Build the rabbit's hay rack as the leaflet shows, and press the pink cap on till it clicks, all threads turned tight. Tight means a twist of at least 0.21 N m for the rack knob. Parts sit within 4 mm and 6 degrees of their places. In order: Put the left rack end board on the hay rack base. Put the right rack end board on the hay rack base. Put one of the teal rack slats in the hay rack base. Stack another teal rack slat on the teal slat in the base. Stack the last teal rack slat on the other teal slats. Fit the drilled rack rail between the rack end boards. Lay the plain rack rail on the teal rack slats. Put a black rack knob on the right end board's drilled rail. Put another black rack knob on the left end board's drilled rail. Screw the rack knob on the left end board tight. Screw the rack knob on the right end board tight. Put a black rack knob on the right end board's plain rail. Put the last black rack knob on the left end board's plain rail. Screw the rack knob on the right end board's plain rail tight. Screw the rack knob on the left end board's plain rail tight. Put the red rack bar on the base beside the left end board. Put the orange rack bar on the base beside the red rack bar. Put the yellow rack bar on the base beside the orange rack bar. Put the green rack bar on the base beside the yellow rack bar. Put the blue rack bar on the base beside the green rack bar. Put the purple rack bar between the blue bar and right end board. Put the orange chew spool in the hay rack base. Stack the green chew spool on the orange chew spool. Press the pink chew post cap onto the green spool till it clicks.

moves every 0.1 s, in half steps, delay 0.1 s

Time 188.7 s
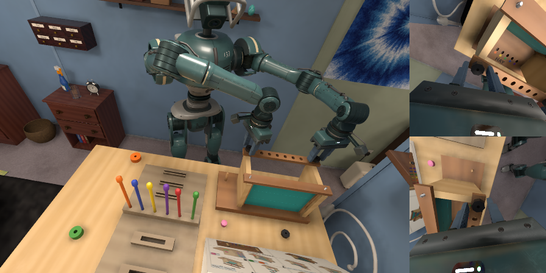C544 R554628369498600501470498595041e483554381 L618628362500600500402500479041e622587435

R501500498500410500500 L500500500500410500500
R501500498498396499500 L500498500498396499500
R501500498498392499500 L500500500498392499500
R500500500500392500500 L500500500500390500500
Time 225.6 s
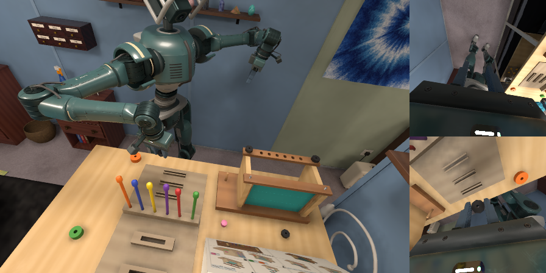C544 R472638367507598519407500538029e394585364 L569609473480598506474500403039e581577541

hold
hold
hold
hold
hold
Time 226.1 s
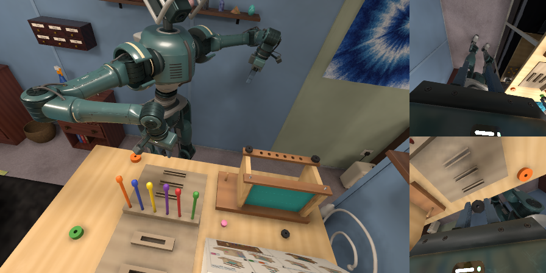C544 R476639368508598519408500538029e397585362 L569609473480598506474500403039e581577541

B500501499
B501502496
B501505492
B501507487
B501509483
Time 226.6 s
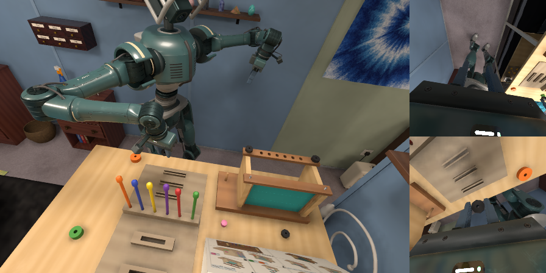C544 R475640369508598519408500540029e396585363 L570609472480598506473500404039e583577540

B501512479
B501514474
B502516470
B502519466
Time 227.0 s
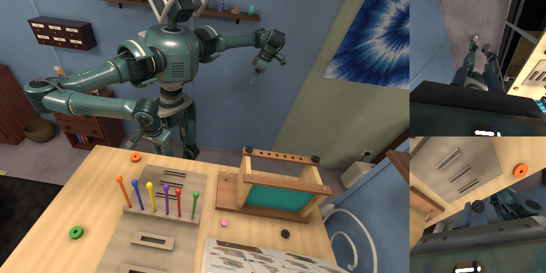C544 R471639372509598519411500545029e392585372 L572609469480598507467500406039e590577536

B503521463
B503522459
B503524455
B503526452
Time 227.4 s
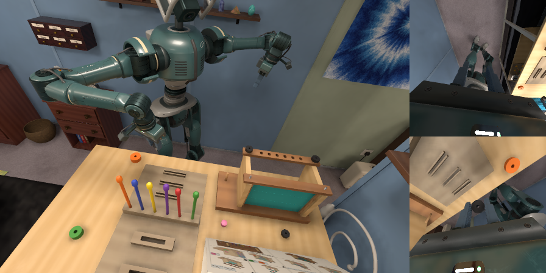C544 R464639379511598517417500556029e387585387 L578609461481598510455500411039e602577527

B504528449
B505530446
B505531443
B505532441
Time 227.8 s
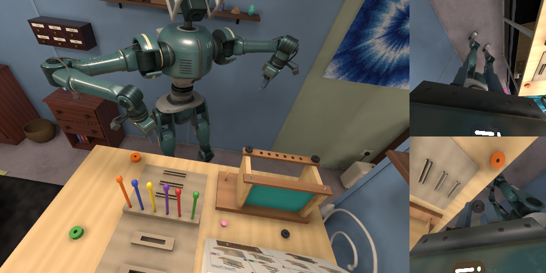C544 R457639388514598515428500569029e382585409 L582609452483598513441500419039e617577513

B505534438
B505534437
B505535435
B506537432
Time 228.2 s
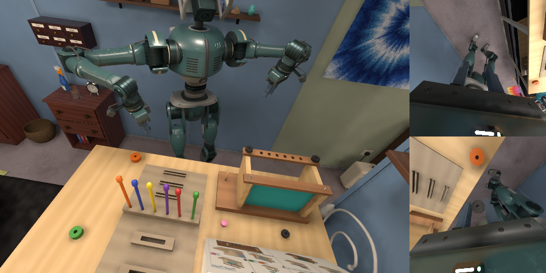C544 R451639401517598512442500582029e381585435 L586609440486598516426500432039e631577494

B506538431
B506538430
B506538430
B506538430
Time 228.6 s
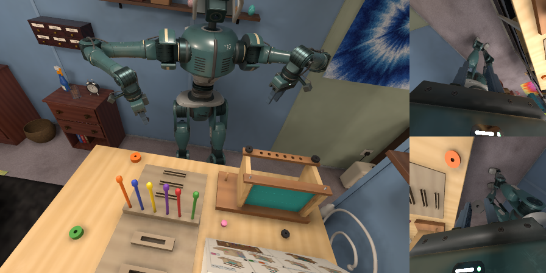C544 R447639417519598508461500592029e386585465 L587609425490598518414500450039e643577468

B506539429
B506539429
B506539428
B506538429
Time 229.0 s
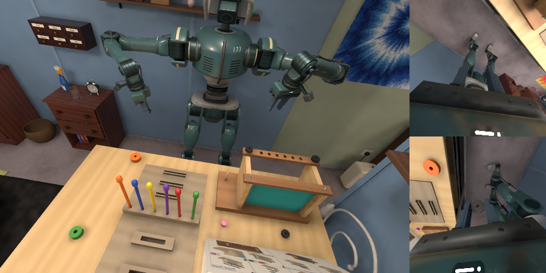C544 R447639434520598504483500599029e397585494 L585609411494598520405500470039e649577440

B506538430
B506537432
B506537433
B506536434
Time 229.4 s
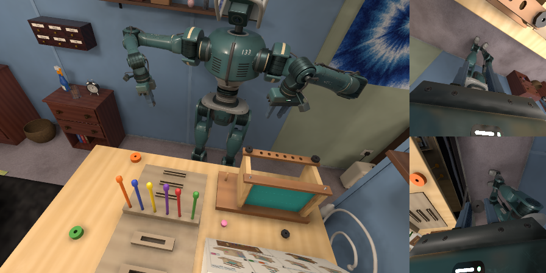C544 R450639449521598499504500600029e415585519 L580609397499598521400500491039e649577412

B505535435
B505534438
B505533440
B505531442
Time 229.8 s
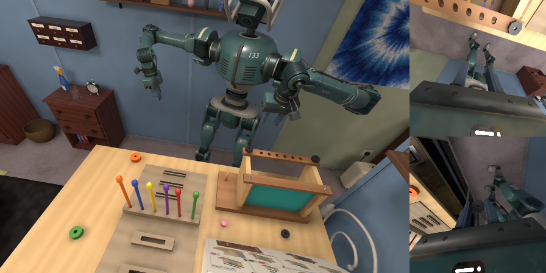C544 R455639461520598496522500598029e435585538 L574609387502598521400500509039e643577387

B504530445
B504528448
B503527451
B503525454
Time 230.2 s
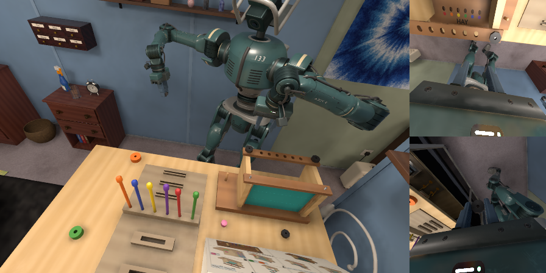C544 R462639473519598492540500592029e456585551 L565609378506598520404500528039e634577366

B503523458
B503521462
B502519466
B502517469
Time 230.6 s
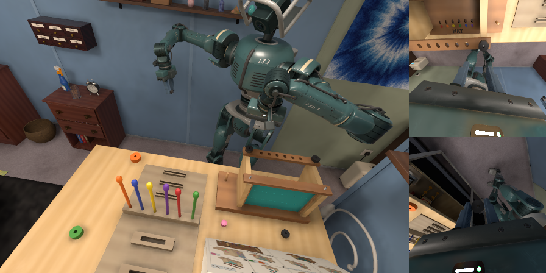C544 R469639480518598490551500586029e473585559 L558609372509598519408500540039e625577351

B502514473
B502512478
B501510482
B501508485
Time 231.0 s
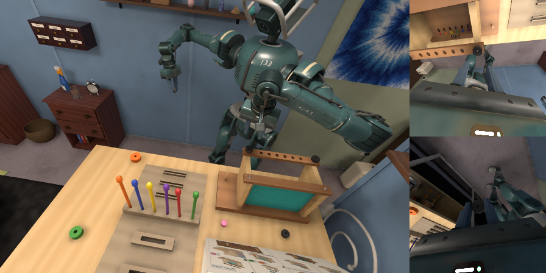C544 R473640484517598488558500581029e484585562 L554609370510598518412500547039e618577343

B500505490
B500503494
hold
hold
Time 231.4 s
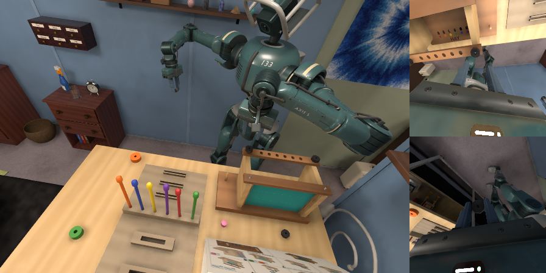C544 R475639486517598488560500580029e489585564 L552609369511598518413500549039e615577340

L495508491500494500500
L489516479498486499500
L478526457498472499500
L464530439498456499500
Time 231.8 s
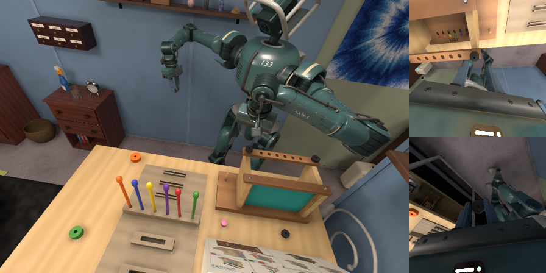C544 R475639486517598488560500580029e489585564 L550612365510598518409501542039e615578340

L456524430501440498500
L453514430501430498500
L458506434500426497500e487498500
L463498440502426494500e484494500
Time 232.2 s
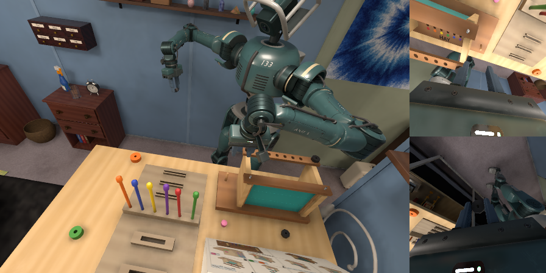C544 R475639486517598488560500580029e489585564 L541616350502598522400503496039e613580339

L471496447503426492500e484494500
L481498450504426488500e489492501
L491502453505428487500
L499506456505428484500
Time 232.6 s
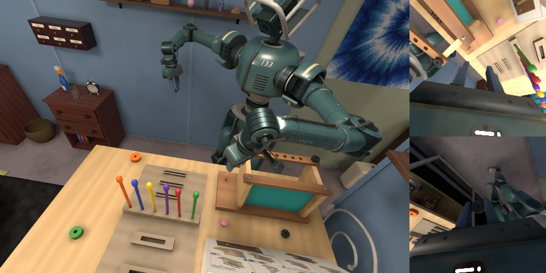C544 R475640486517598488560500580029e489585564 L536616338496597525419511443039e610579339

L511514457504430478500
L522524456504430475500
L533534458502432471500
L545542459501434470500e511504499
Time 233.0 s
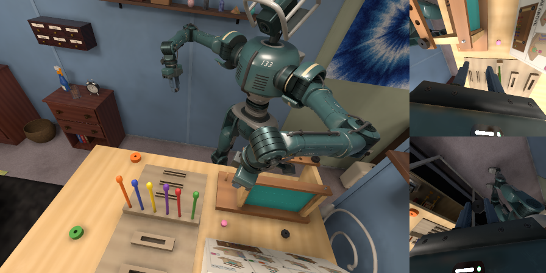C544 R475639486517598488560500580029e489585564 L539620328498596527463524410039e609579339

L558554459499436466500e520504500
L568562459496436463500
L572568463494444465500
L576568465493452467500
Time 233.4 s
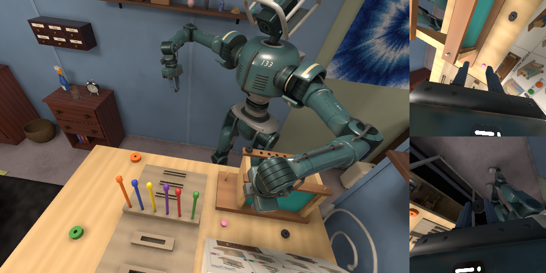C544 R475639486517598488560500580029e489585564 L552633319510596527517525405039e612581339

L579568470492458468500
L581568472489462471500
L582568473488468473500
L584566477490472474500
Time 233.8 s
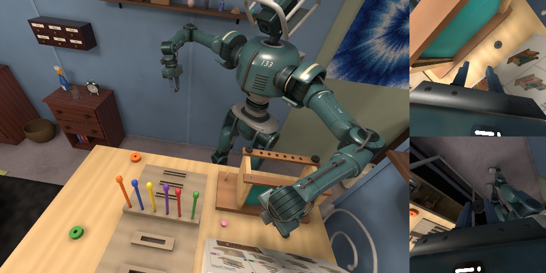C544 R475639486517598488560500580029e489585564 L570648313524593527551512415039e618586339

L580558482492484481500
L571550484496496489500
L551534489499500494500
L529520495500500497500
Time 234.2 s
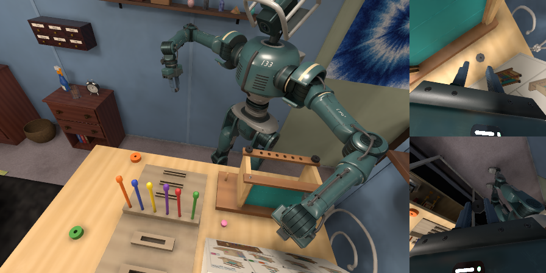C544 R475639486517598488560500580029e489585564 L587660309533591526560501420039e624590340

L514510498
hold
hold
hold
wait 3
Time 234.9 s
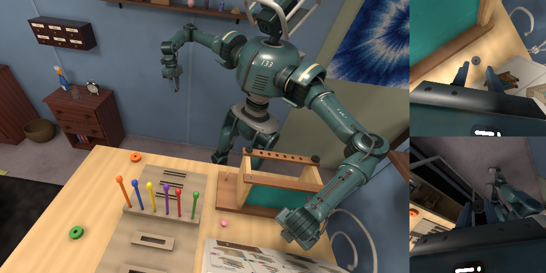C544 R475639486517598488560500580029e489585564 L590662309534591525560500420039e626591341

L497500500
hold
hold
hold
L500512503500510500509
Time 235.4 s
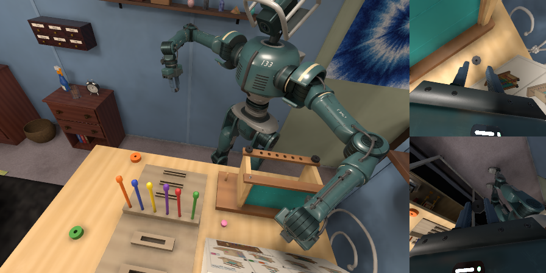C544 R475639486517598488560500580029e489585564 L589662309534591525560500420039e626591341

L502526507500518500500e500500500
L507542511500524500500e500504500
L510552510500526500500e497510500
L513554510500518500500
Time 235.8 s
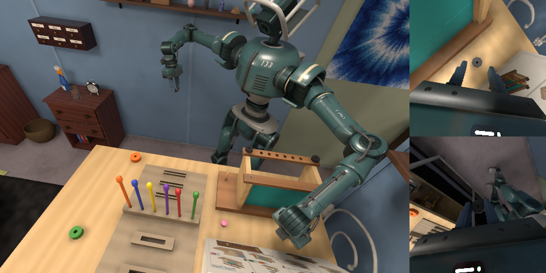C544 R475639486517598488560500580029e489586564 L590669310537591520548500412048e626591341

L511550509
L509538505500502500500
L506524502
L503510502
